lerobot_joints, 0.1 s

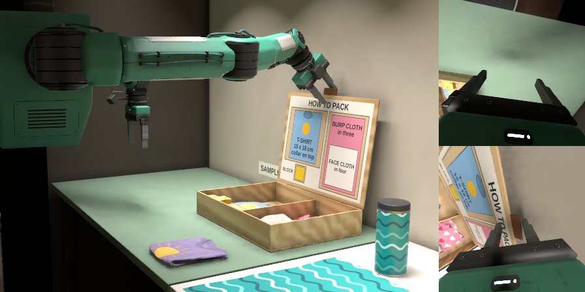R joints 90 -1 -81 44 -126 62 -47, 899 32 387, 70 7 -71, 71 9 70, 46. L joints 103 79 -116 136 82 -79 -117, 378 346 221, 0 -1 -100, -10 99 -1, 110. Torso joints 731. Base. Camera -74 -1432 493, 38 91 -15, 92 -39 0
{"right_j1.pos": 90.5, "right_j2.pos": -0.8, "right_j3.pos": -80.8, "right_j4.pos": 43.5, "right_j5.pos": -126.1, "right_j6.pos": 62.3, "right_j7.pos": -46.8, "right_grip.pos": 42, "left_j1.pos": 102.8, "left_j2.pos": 79.3, "left_j3.pos": -115.7, "left_j4.pos": 136.4, "left_j5.pos": 82.3, "left_j6.pos": -79.1, "left_j7.pos": -117.0, "left_grip.pos": 100, "t1.pos": 730.8, "forward.pos": 0.0, "left.pos": 0.0, "turn_left.pos": 0.0}

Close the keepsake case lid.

{"right_j1.pos": 90.5, "right_j2.pos": -0.9, "right_j3.pos": -80.8, "right_j4.pos": 43.2, "right_j5.pos": -126.1, "right_j6.pos": 62.1, "right_j7.pos": -47.0, "right_grip.pos": 42, "left_j1.pos": 102.8, "left_j2.pos": 79.3, "left_j3.pos": -115.7, "left_j4.pos": 136.4, "left_j5.pos": 82.3, "left_j6.pos": -79.1, "left_j7.pos": -117.1, "left_grip.pos": 100, "t1.pos": 730.8, "forward.pos": 0.0, "left.pos": 0.0, "turn_left.pos": 0.0}
